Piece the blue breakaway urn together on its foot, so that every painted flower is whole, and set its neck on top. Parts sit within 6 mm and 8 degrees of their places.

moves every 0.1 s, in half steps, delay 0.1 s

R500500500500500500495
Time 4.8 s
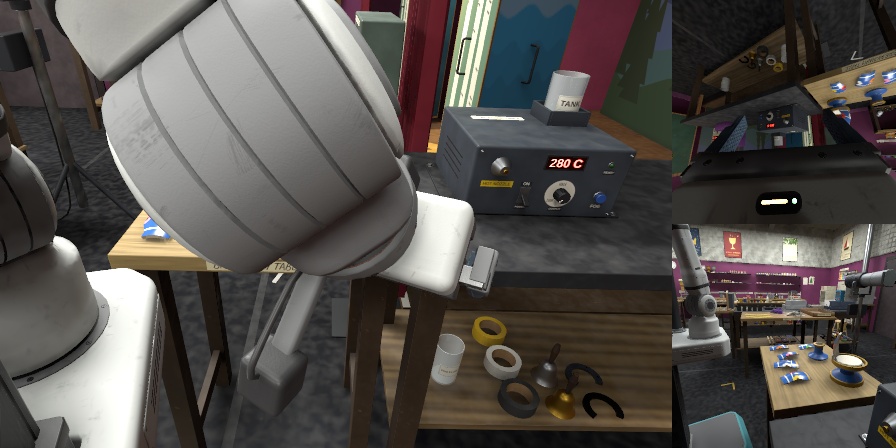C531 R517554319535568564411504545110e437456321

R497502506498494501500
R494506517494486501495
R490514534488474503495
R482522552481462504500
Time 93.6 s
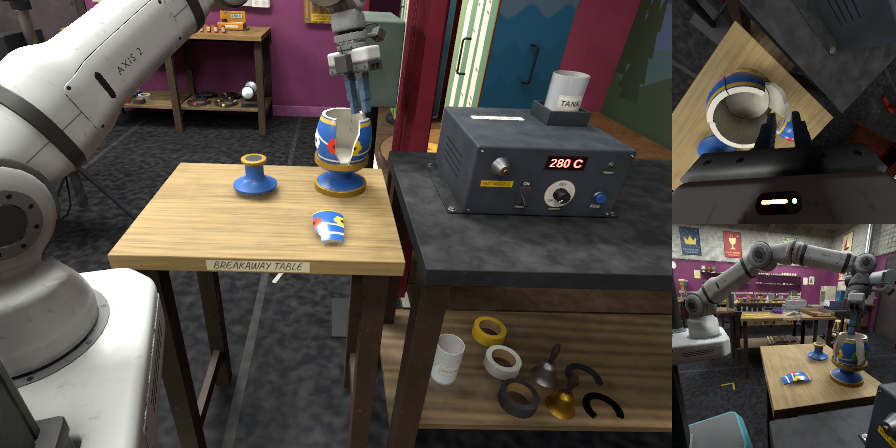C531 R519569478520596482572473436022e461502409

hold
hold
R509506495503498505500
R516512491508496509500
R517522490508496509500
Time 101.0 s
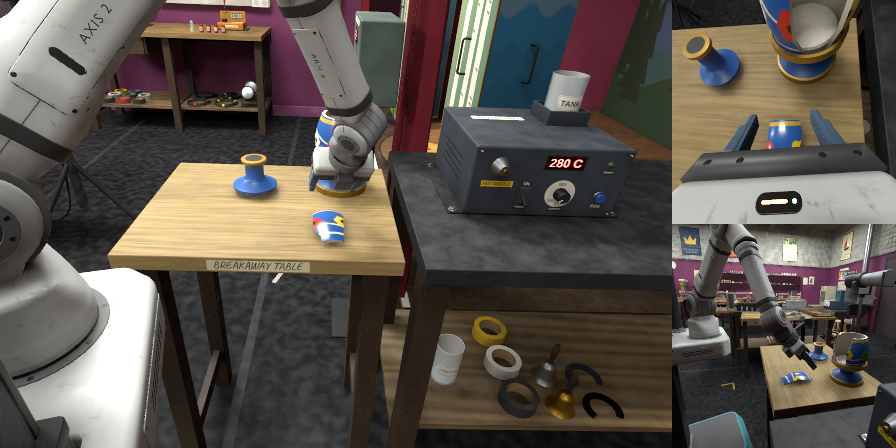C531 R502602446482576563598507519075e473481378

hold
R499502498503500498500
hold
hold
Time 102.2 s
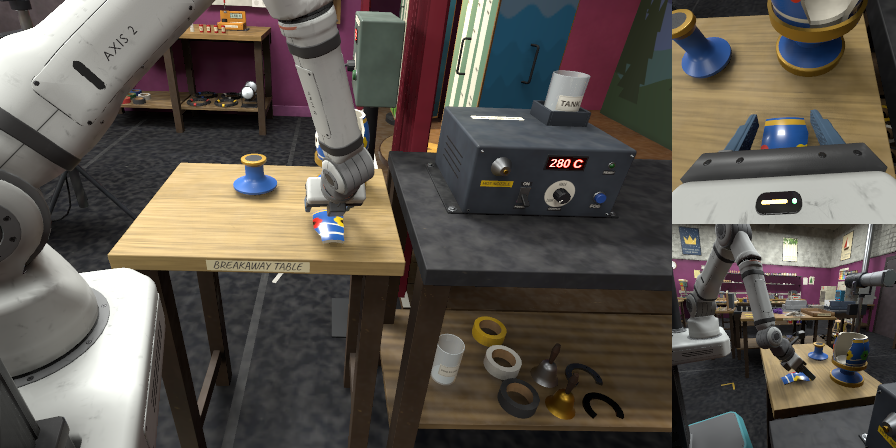C531 R500615448485572568598503518075e479490383

R499512503
hold
hold
R500500500500500500497
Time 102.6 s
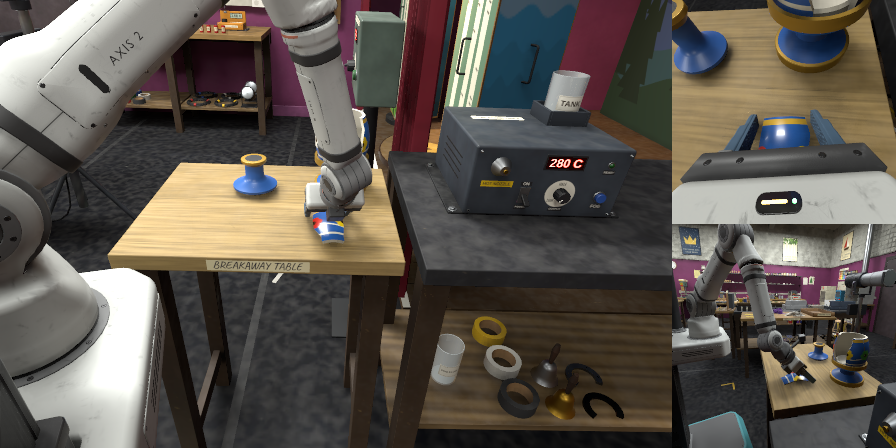C531 R500617449485572568598502518075e479491384

hold
hold
R500498500500500500496
hold
R500500500500500500497
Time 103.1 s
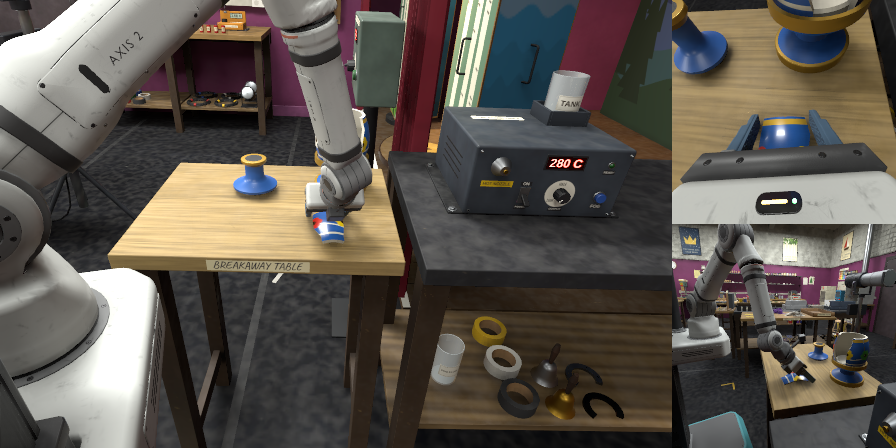C531 R500617449485572568598502518071e479491384

hold
R500500500500500500497
hold
R500498500500500500497
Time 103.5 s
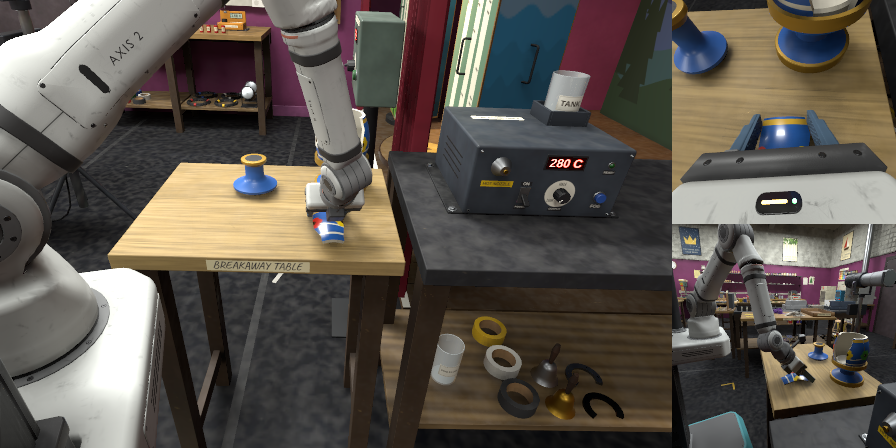C531 R500617449485572568598502518064e479491384

hold
hold
R500500500
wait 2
R500488500495500499500
R499476498489500497500
R499468498486498496500
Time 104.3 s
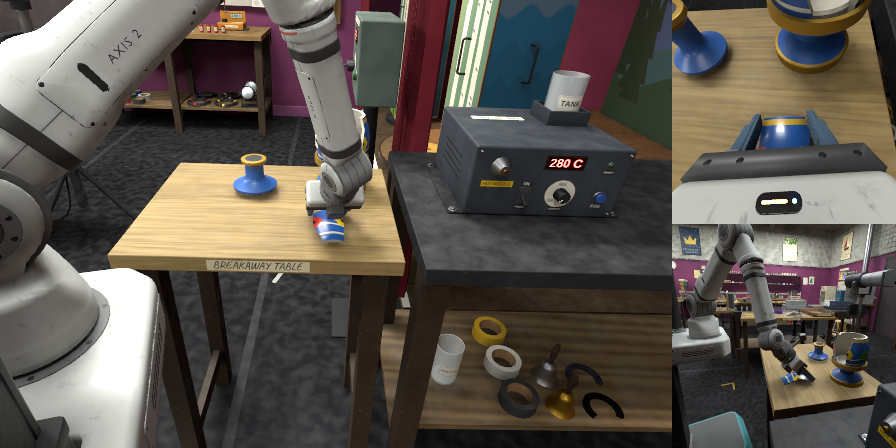C531 R500616449486574566598502518064e478490384

R501466497484498496500
R501462497483498494500
R497460495481500495500
R499462494481500495500
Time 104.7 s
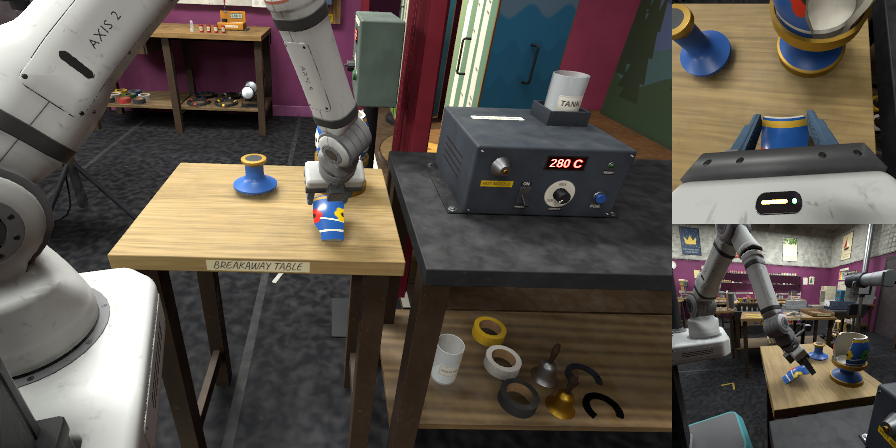C531 R500607448489582556598501519064e470481381

R502466492480500493500
R501468490480500493500
R499470491480502493500
R501476490481502495500
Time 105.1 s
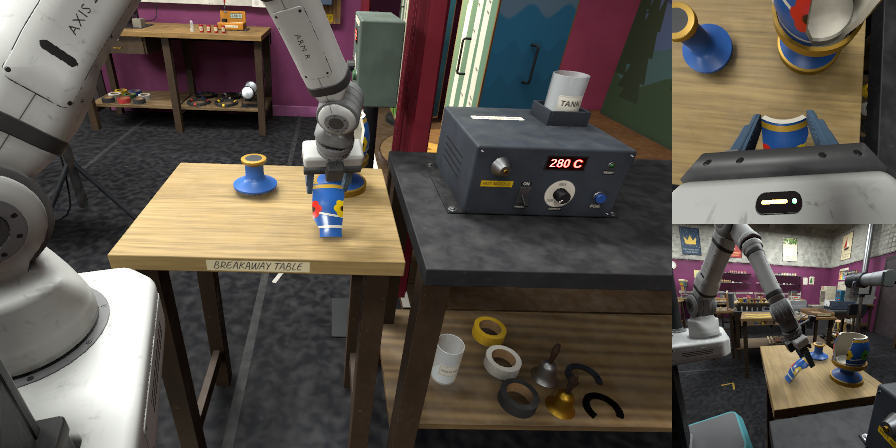C531 R500601446492589545598499519064e465477380

R501480490483502494500
R501486490485502495500
R501488490488502495500
hold
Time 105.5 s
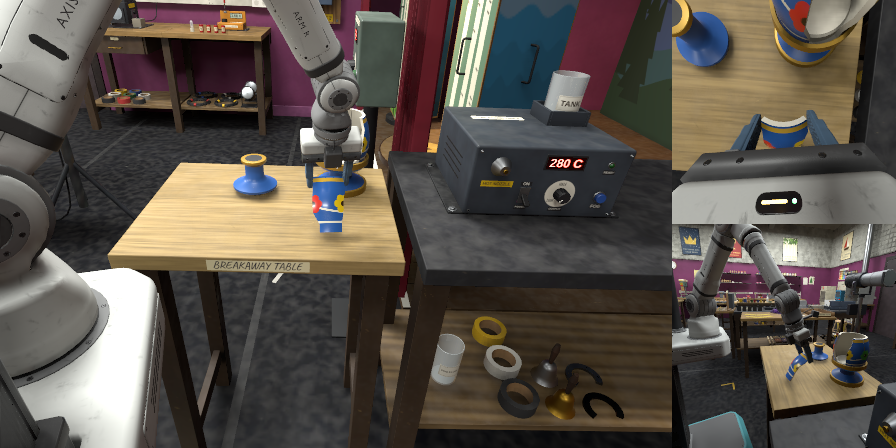C531 R501597444497594535598497518064e461474379

R501496497497500499500
R500500500
hold
hold
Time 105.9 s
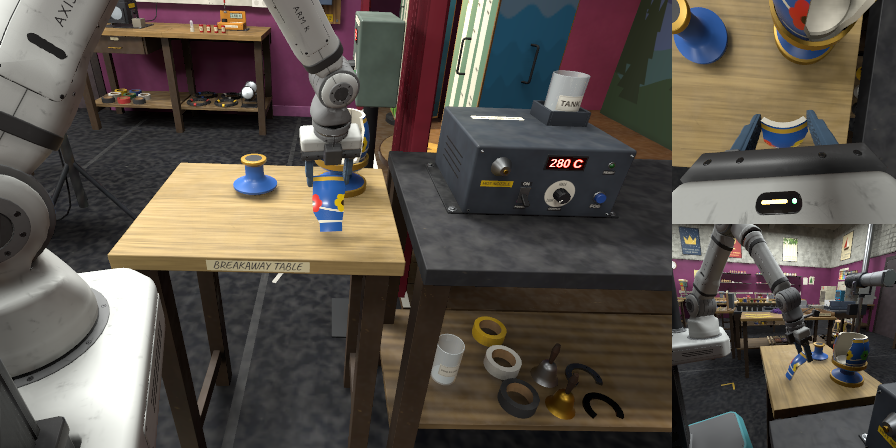C531 R501597444498594533598496518064e460473379

hold
R500498500500500500490
R500498500500500500490
R500500500500500500490
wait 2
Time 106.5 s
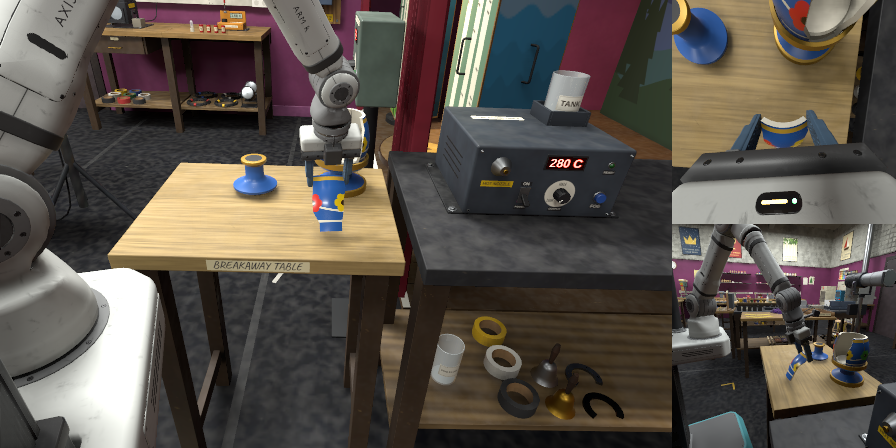C531 R501597444498594533598496518063e460473379

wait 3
R500490500501500502500
R501476502505498501500
R506452510511496503500
R508432518518494503500
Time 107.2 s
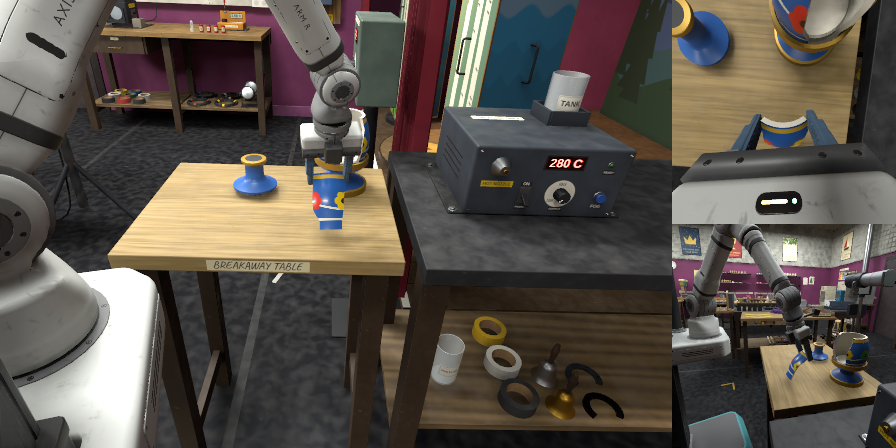C531 R501595444497594534598497518063e459473378

R515412533525494504500
R518406543531492505500
R524418553537490508500
R528438560540488509500
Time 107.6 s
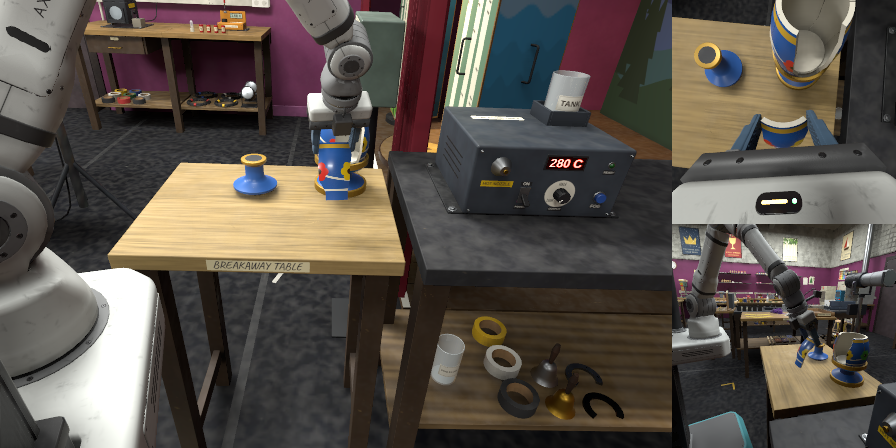C531 R504578451492587549598496522063e457469372

R533464564541488511500
R534484566541490511500
R532496562539492512500
R525500555536492509500
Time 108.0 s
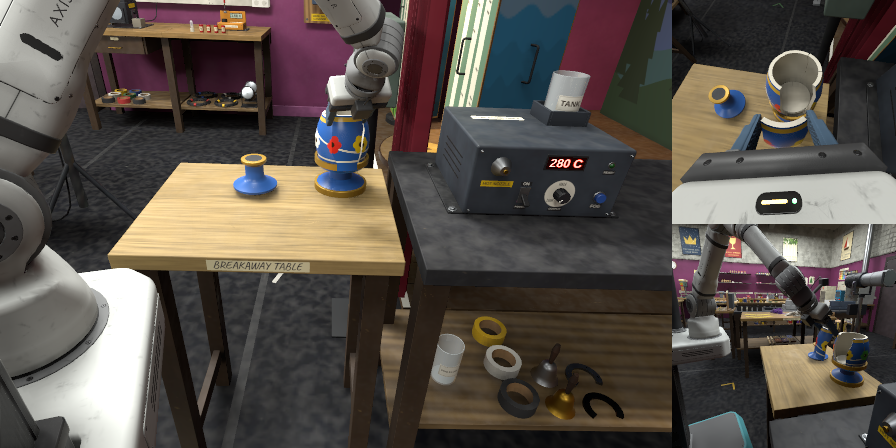C531 R510569464481568570596497529063e465474374

R515502538529494506500
R509502523521496504500
R503500510
R499500503503500501500
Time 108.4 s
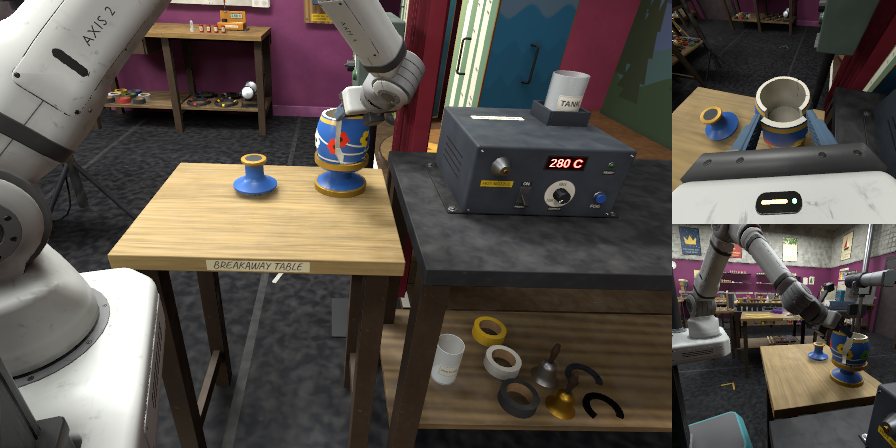C531 R514569473474551582594495533063e473482379

hold
hold
hold
R498504504502500499500
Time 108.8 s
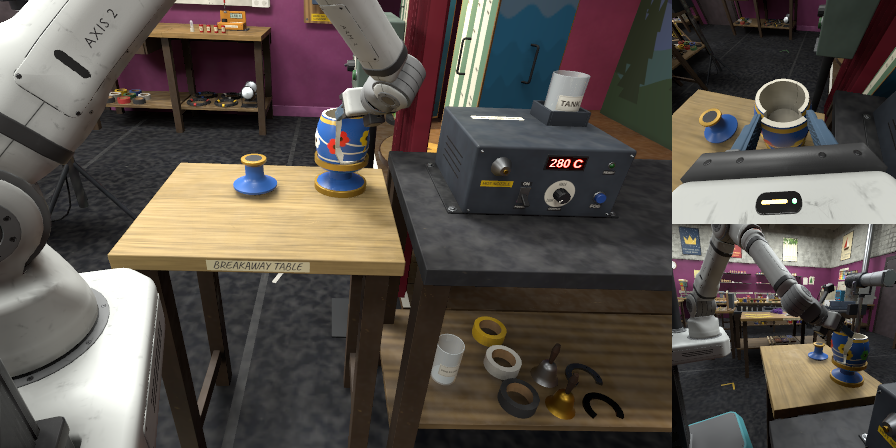C531 R514569473474550583594495532063e473482379

R495508507
R492510509
R492508509499500498500
R493508508
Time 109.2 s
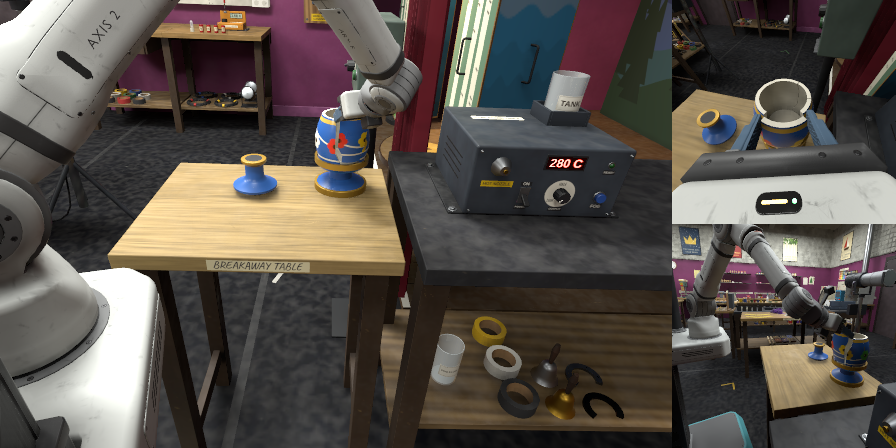C531 R512571475474549583594494532063e473483380

R497508506
R500508507
R499508505
R498508504
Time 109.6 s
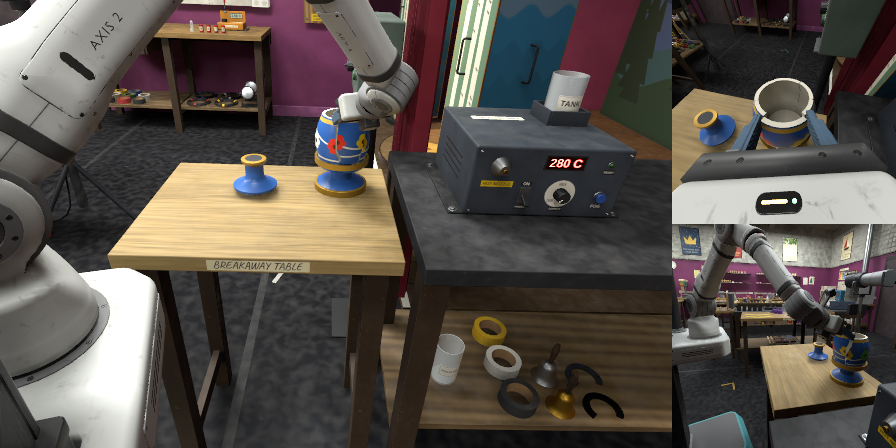C531 R512573476475550583594494532063e473484381

R500506500
R500508500
R501508497
hold
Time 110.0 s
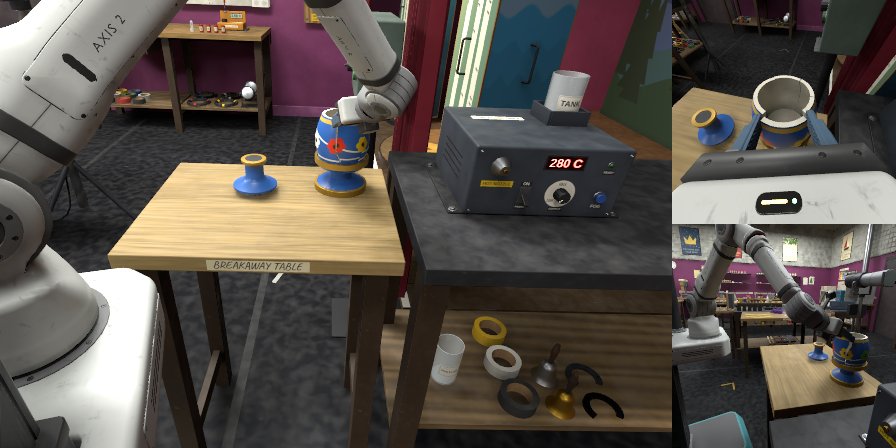C531 R512575476475550583594494533063e474485382

hold
R500500500
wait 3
R500500500500500500510
R500500500500500500509
hold
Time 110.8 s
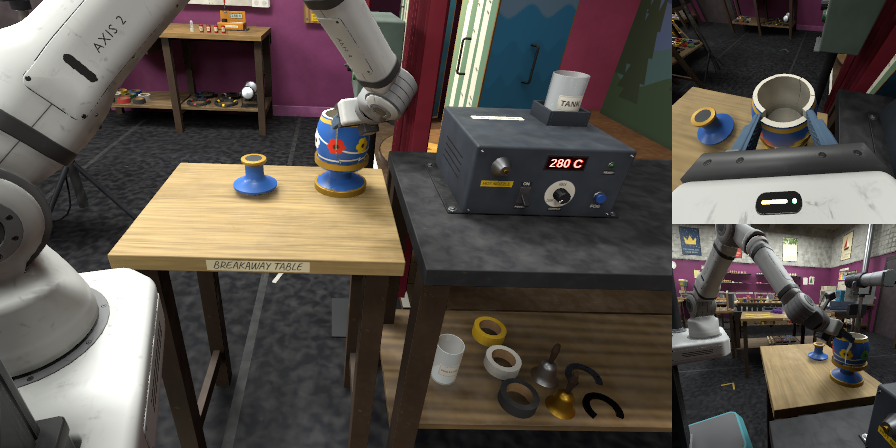C531 R512575476475550583594494532063e474485382

hold
hold
hold
R502500492
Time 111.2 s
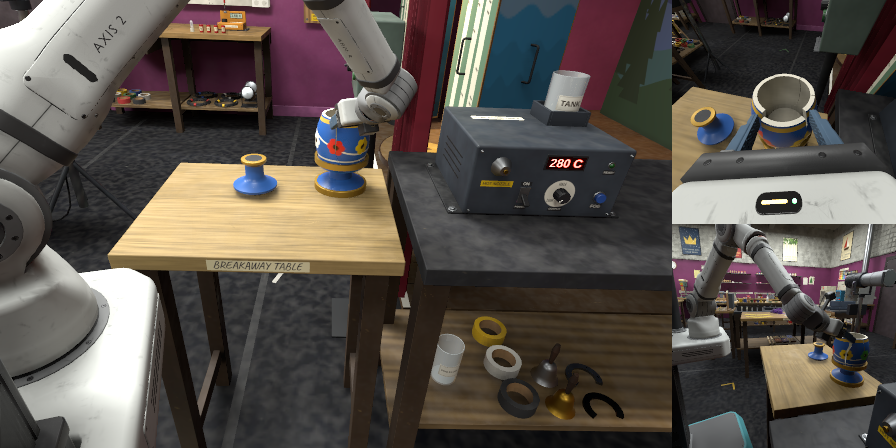C531 R512575476475550583594494532072e474485382

R507504477
R507508464
R499512459
R485512467
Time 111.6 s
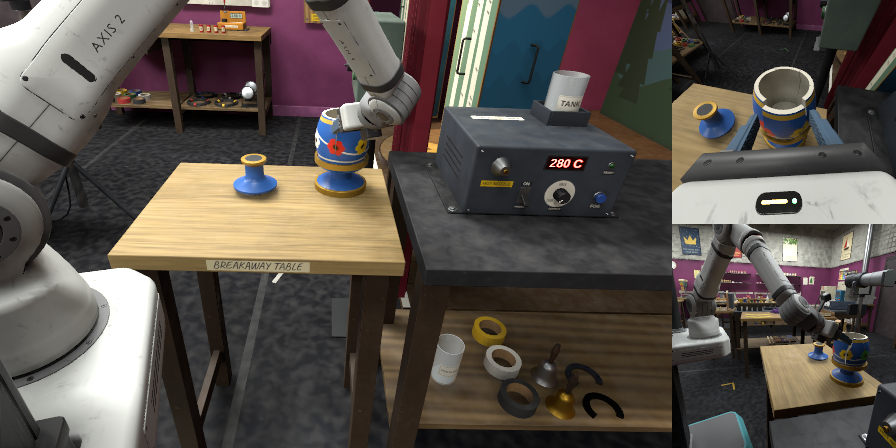C531 R513576471475550583594494532072e475484380

R474510478
R472508496
R481504511
R489500518
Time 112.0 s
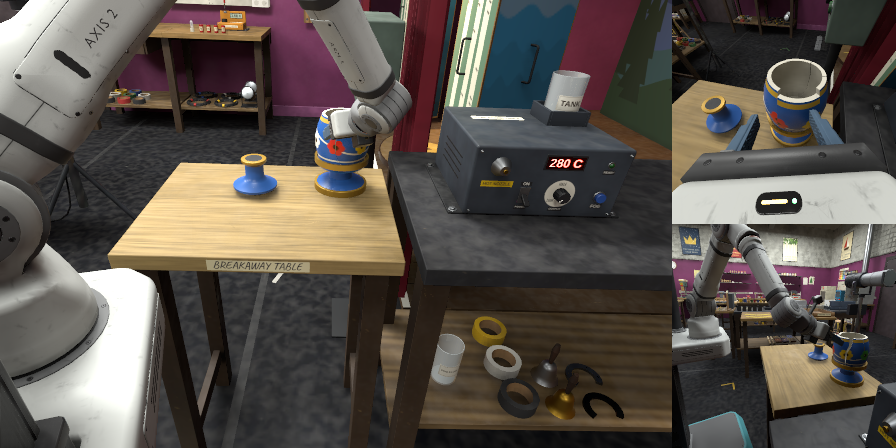C531 R508578468475550583594494532072e474482379

R492500518
R495500515
hold
hold
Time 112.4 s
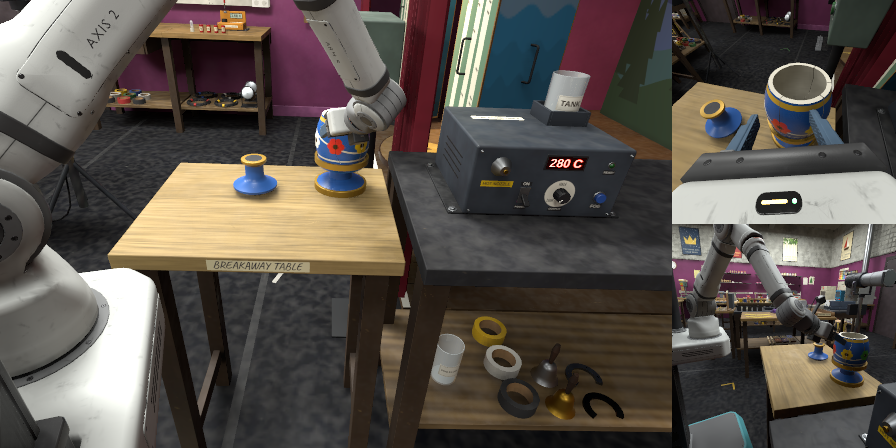C531 R506578471475550583594494533072e473483381

hold
R501474495
R500450493500500500510
R492448493499502498500
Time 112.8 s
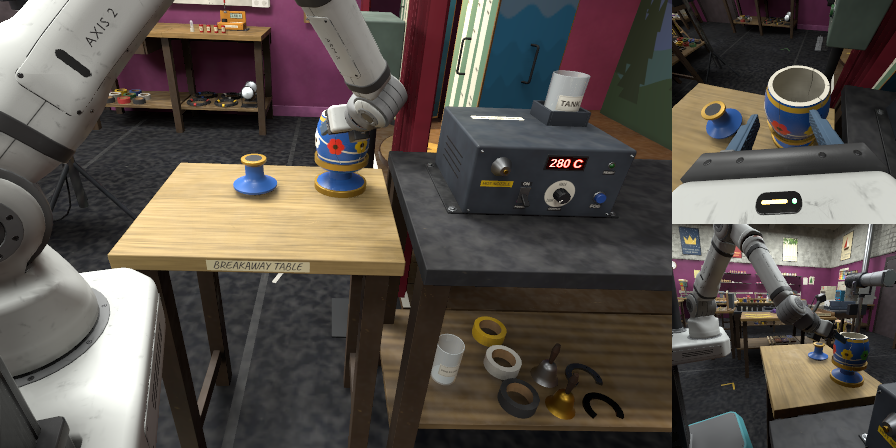C531 R507573470475550583594494533072e471480379

R477464500
R448470507496498498500
R422472509496494498500
R399488510495492499500
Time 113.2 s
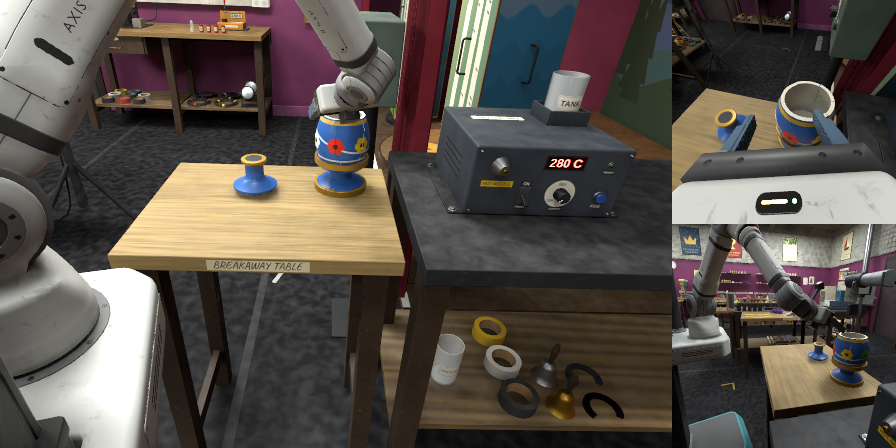C531 R499567471475552582594493533082e465475377

R391514512488490500500
R396548512484492500500
R404572510482494501500
R413590509482494501500
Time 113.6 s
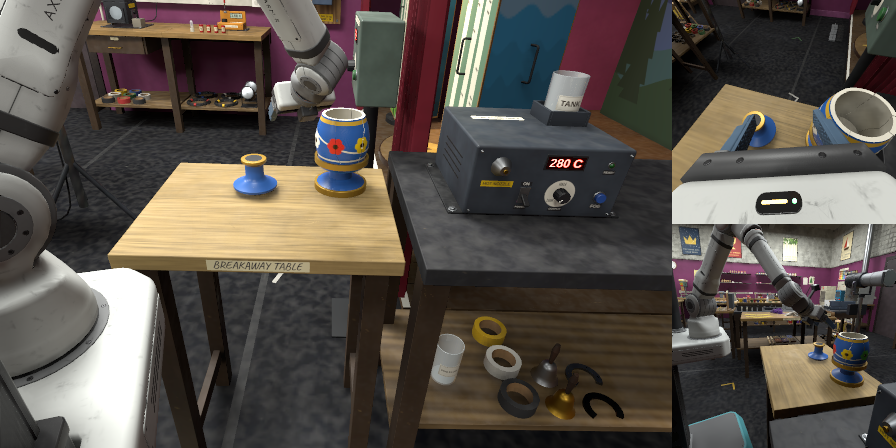C531 R478572473471559576592496538082e455471378

R422592509481494499500
R434582506483494498500
R446566503486496496500
R466544501491498496500
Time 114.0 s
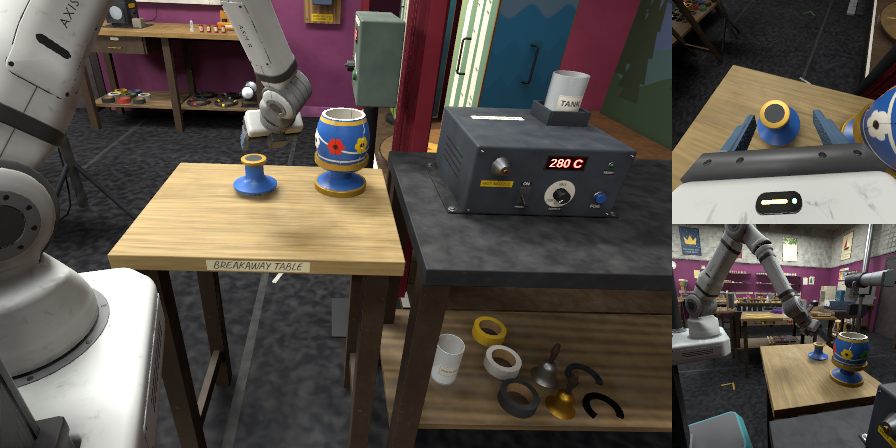C531 R462590474469568567591500543082e452475388

R479524500494500497500
R491510501
R497504499
hold
